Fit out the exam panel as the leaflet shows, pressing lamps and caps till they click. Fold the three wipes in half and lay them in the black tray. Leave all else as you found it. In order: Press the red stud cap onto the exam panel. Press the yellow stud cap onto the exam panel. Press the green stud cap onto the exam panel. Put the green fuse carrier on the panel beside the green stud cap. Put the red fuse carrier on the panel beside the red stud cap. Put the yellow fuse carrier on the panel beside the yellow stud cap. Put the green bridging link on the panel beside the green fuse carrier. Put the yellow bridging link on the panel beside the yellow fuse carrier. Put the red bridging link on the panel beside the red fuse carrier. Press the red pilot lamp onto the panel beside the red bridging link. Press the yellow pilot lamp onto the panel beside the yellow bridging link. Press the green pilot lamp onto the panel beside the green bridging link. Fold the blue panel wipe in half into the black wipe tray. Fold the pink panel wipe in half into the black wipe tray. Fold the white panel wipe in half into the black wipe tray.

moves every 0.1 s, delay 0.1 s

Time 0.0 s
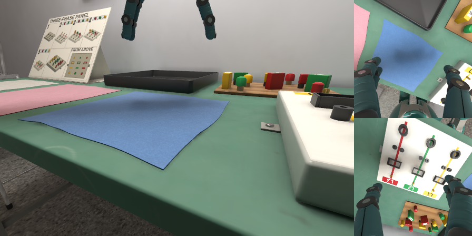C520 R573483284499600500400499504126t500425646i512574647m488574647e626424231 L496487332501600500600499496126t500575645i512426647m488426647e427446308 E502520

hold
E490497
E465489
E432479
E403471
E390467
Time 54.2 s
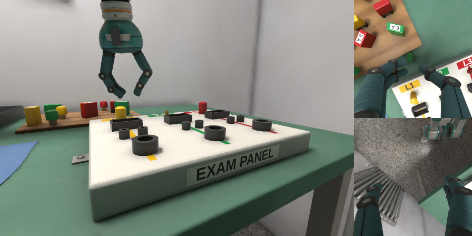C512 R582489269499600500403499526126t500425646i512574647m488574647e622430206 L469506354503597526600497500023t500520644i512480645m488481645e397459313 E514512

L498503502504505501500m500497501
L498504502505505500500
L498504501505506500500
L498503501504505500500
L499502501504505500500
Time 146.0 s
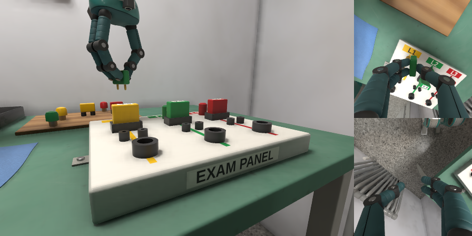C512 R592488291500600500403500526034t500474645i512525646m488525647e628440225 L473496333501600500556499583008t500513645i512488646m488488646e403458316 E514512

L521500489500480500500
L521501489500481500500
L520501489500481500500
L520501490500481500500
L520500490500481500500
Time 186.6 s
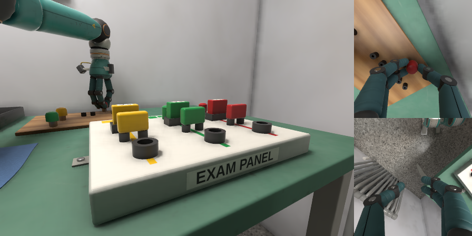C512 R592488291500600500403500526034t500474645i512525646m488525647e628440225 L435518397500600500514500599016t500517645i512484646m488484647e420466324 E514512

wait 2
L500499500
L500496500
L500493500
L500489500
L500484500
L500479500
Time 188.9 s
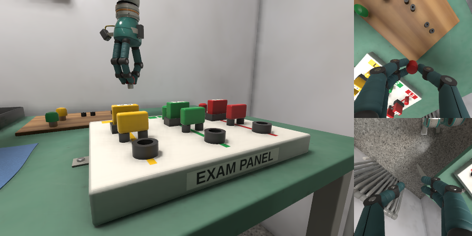C512 R592488291500600500403500526034t500474645i512525646m488525647e628440225 L470498367500600500533500595016t500517645i512484646m488484647e415457321 E514512

L530499476500505500500
L531499475500505500500
L531500475499504500500
L530500475499504499500
L530500476500505499500
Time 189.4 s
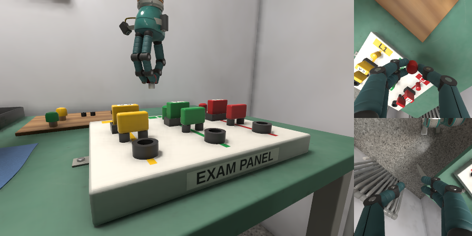C512 R592489291500600500403500526034t500474645i512525646m488525647e628440225 L486497354499600499541501591016t500517645i512484646m488484647e422457323 E514512

L530500476500505500500
L530501475500505500500
L530501475500504500500
L530501475499504500500e522496502
L530501475499505500500
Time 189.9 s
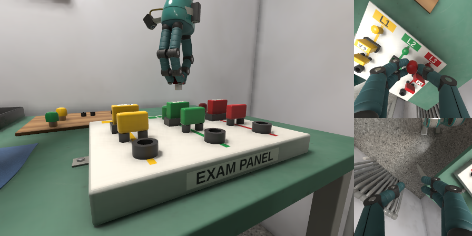C512 R592489291500600500403500526034t500474645i512525646m488525647e628440225 L503497340500600500549500587016t500517645i512484646m488484647e433456325 E514512

L530501476500505499500
L530501475500505499500
L530500475500505500500
L530501476500504500500
L528503477500504500500
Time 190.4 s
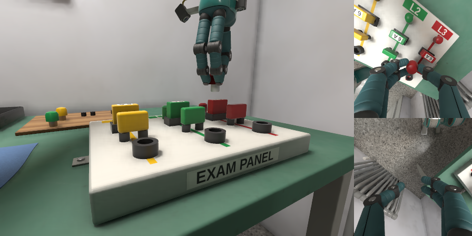C512 R592488291500600500403500526034t500474645i512525646m488525647e628440225 L518498327500600500556500583016t500517645i512484646m488484647e445455325 E514512

L526505479500505499500
L521510483500504499500
L515514488
L510516492
L505515495500501500500
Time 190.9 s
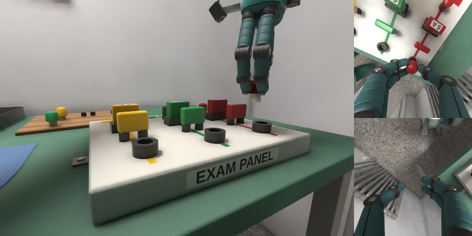C512 R592488291500600500403500526034t500474645i512525646m488525647e628440225 L531503316500600500561500579016t500517645i512484646m488484647e457458324 E514512

L503511497
L502507499
L501504499
hold
hold
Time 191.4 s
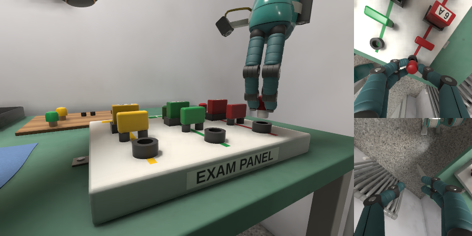C512 R592488291500600500403500526034t500474645i512525646m488525647e628440225 L532507315500600500562500578016t500517645i512484646m488484647e458460324 E514512

L500500500
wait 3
L500500500500500501500
L500501500
L501502500499500502500i500509496m500509497
L501503500499500503500
L501503500
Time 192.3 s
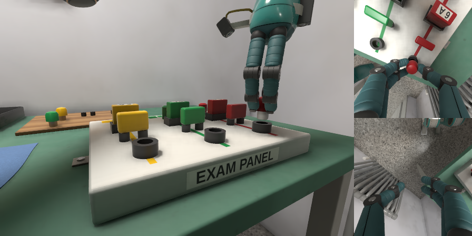C512 R592488291500600500403500526034t500474645i512525646m488525647e628440225 L532508315498600499562502578016t500517645i512484646m488484647e460460323 E514512

L500504500500500501500
L500505500
L500506500
L500506500
L500505500
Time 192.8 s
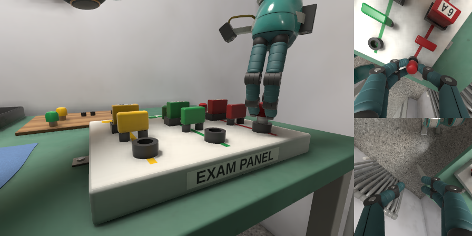C512 R592488291500600500403500526034t500474645i512525646m488525647e628440225 L532510315496600499562503578016t500517645i512484646m488484647e461461323 E514512

L500505500
L500505500
L500504500
L500504500
L500504500
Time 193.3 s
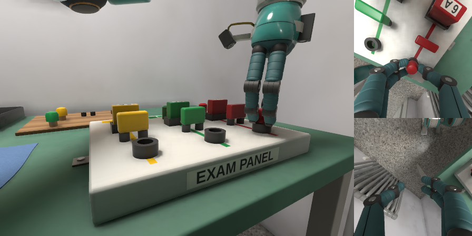C512 R592488291500600500403500526034t500474645i512525646m488525647e628440225 L532513315496600499562503578016t500517645i512484646m488484647e461462324 E514512

L500500500
hold
hold
hold
hold
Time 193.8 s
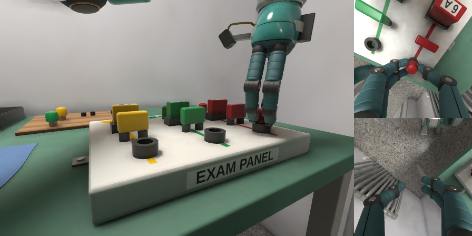C512 R592488291500600500403500526034t500474645i512525646m488525647e628440225 L532512315496600499562503578016t500517645i512484646m488484647e461462323 E514512

hold
L500502500t500484494i500513496m500514495
L500504500t500475488i500521492m500521491
L500507500t500471484i500524489m500525488
L500509500
L500510500m500524489
L500511500t500472485i500524489
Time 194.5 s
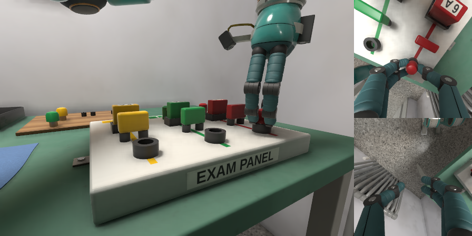C512 R592488291500600500403500526034t500474645i512525646m488525647e629440225 L533513315497600499562503578014t500515644i512484646m488485646e461462324 E514512

Lt500471484i500523490
L500511500
hold
L499512499
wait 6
L500511500
L500508500
L500506499
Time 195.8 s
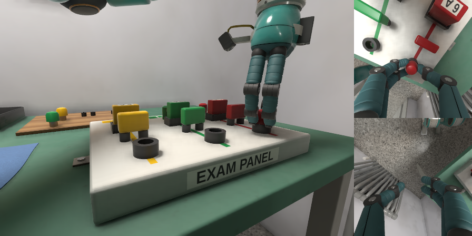C512 R592488291500600500403500526034t500474645i512525646m488525647e629440226 L533513315497600499562503578014t500515644i512484646m488485646e461462324 E514512

L500503499
L500500499
L500497500
L500495500
L500494499
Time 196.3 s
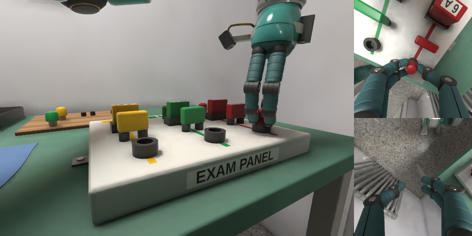C512 R597486295500600500403500525034t500474645i512525646m488525647e635438230 L537511319496600499561504579014t500515644i512484646m488485646e465460326 E514512

L500495499
L500497500
hold
hold
L500500500
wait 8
L500500500t500483492i500513495m500514494
Lt500498500i500501500m500501500
Lt500501500i500499500m500499500
Lt500502500i500498500m500498500
Lt500503500i500497500m500497500
Lt500507500i500493500m500492500
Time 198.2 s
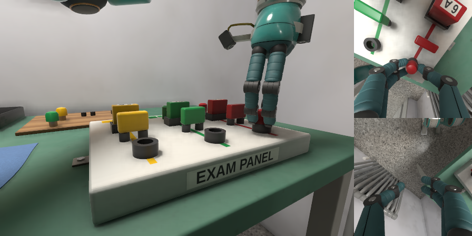C512 R592488291500600500403500526034t500474645i512525646m488525647e628440225 L532513315496600499562503578019t500518645i512482646m488482647e461462323 E514512

Lt500509500i500491500m500490500
Lt500507500i500494500m500493500
hold
hold
hold
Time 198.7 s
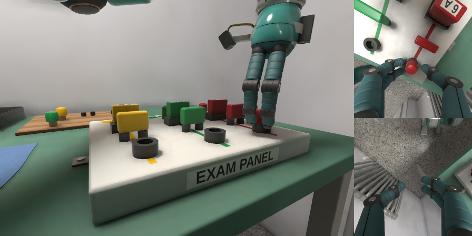C512 R592488291500600500403500526034t500474645i512525646m488525647e628440225 L532513315496600499562503578036t500527645i512474647m488473647e461462323 E514512

hold
L500499500
L500498500
L500494500
L499489500500500499500
L498482501500500498500
L495478502501500498500
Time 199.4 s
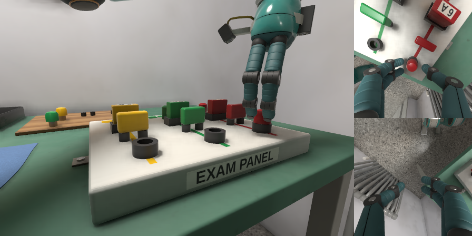C512 R592488291500600500403500526034t500474645i512525646m488525647e628440225 L532508315498600499562502578036t500527645i512474647m488473647e460460323 E514512

L485479506501500498500
L473484511
L464491514500501499500
L460497516
L459499517499501500500
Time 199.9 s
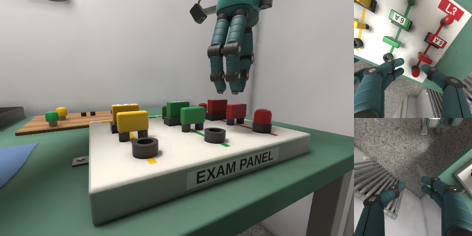C512 R592488291500600500403500526034t500474645i512525646m488525647e628440225 L519501321500600500563500578036t500527645i512474647m488473647e448457325 E514512

L459499516
L459499516500501501500
L459499516
L459499517500501500500
L459499517500501500500
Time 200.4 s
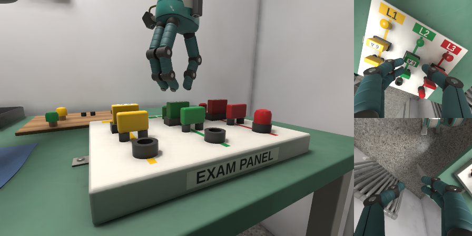C512 R592488291500600500403500526034t500474645i512525646m488525647e628440225 L495500331500600500564500577036t500527645i512474647m488473647e422458323 E514512

L459500517500501501500
L459500516500501501500
L459500516500501500500e467497485
L459500517500501500500e469496484
L460500517500501500500
